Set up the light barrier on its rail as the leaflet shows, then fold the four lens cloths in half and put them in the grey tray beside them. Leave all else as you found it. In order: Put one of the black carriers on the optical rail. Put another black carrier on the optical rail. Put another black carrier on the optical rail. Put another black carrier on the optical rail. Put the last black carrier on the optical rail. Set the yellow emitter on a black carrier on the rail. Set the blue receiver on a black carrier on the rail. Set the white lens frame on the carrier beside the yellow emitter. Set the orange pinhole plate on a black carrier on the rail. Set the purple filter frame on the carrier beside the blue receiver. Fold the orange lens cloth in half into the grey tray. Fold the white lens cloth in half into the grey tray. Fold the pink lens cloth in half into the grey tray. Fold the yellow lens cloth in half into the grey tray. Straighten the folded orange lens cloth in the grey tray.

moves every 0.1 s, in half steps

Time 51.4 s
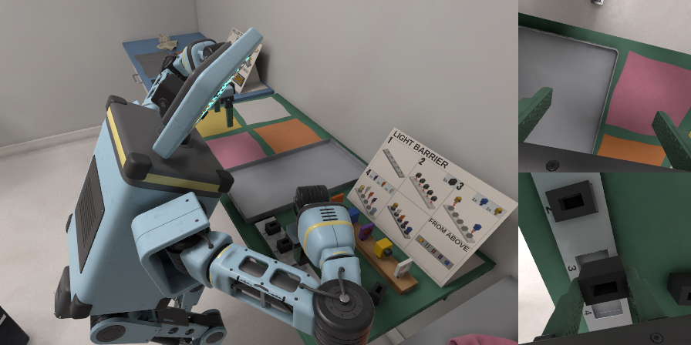C539 R529694395500600500588500547044e534634318 L466642500500600500455500589110e417617552

R478518489
R487512492
R493506497
hold
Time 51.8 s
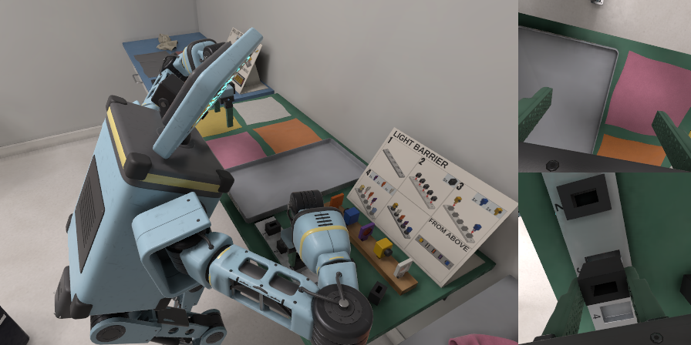C539 R527696394500600500588500547044e533636317 L466642500500600500454500589110e417617552

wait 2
R502500500
R502504500
R500510500
R500510500
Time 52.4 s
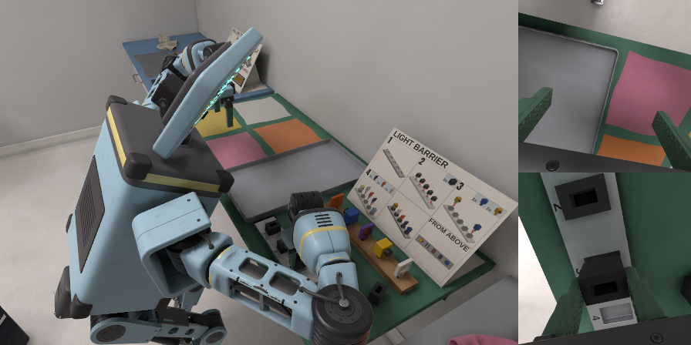C539 R527697394500600500588500547044e533636317 L466642500500600500454500589110e417617552

R500510502
R502510502
R500510500
R500508500
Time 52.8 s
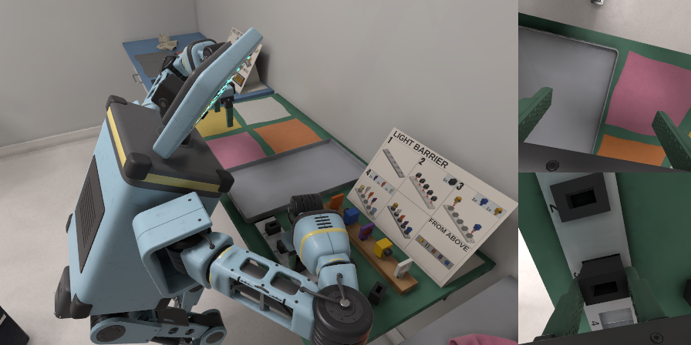C539 R527699394500600500588500547044e534637317 L466642500500600500454500589110e417617552

R500508500
R500510500e501498504
R500510500e501498504
R500510500e501502504
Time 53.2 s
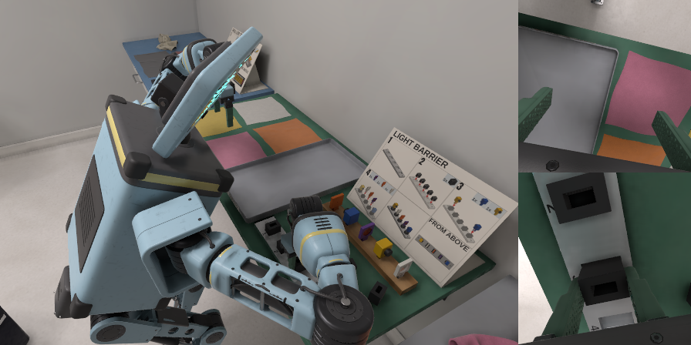C539 R527701394500600500588500547044e534637318 L466642500500600500454500589110e417617552

R500510498e500500498
R500508498e500502498
R500500500 L500500500
hold
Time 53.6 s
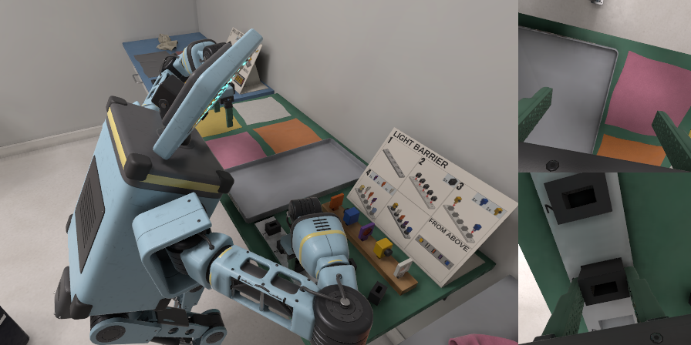C539 R527702394500600500588500547044e534638318 L466642500500600500454500589110e417618552

hold
hold
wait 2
R500500500500500500518
hold
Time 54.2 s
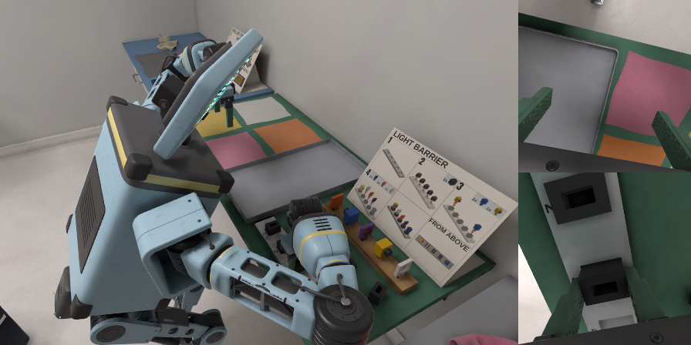C539 R527702394500600500588500547046e534638318 L466642500500600500455500589110e417618552

hold
hold
hold
R500494500
R500486500
